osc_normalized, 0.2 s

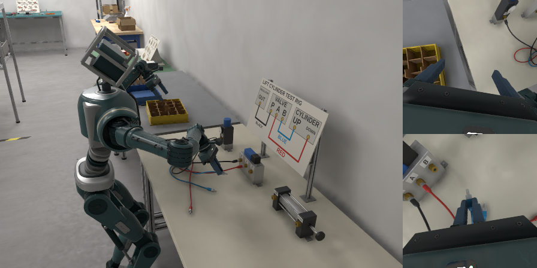R 450 -302 92, 43 -32 -84, -60 -80 0, 12. L 370 359 233, 52 -28 -80, -48 -88 -1, 110. Base. Camera -82 -1496 907, 31 84 -44, 94 -34 1

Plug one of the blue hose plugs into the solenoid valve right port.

[0.071, -0.125, -0.004, 0.001, 0.002, 0.222, 1.00, 0.000, 0.000, 0.000, 0.000, 0.000, 0.000, -1.00, 0.000, 0.000, 0.000]
